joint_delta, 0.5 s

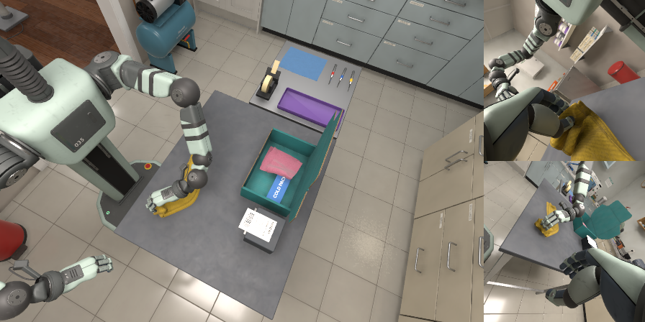R joints 155 72 32 112 52 -34 -108, 422 -299 155, 0 1 -100, 42 91 1, 40, tips 13 13 104, 17 66 105, 3 65 105, -10 66 102. L joints 102 9 31 81 -39 -51 -90, 398 -57 43, -27 -39 -88, 50 72 -48, 3, tips 13 -35 102, 18 -51 105, 3 -51 105, -11 -47 102. Torso joints 713. Base. Camera 758 -142 929, -18 41 -89, 86 50 5

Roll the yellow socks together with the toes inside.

R501501499500501500498501t500500500i500500500m500500500r500500500 L353557593384441389533511t500510502i499496500m501494500r500491500 B500500500
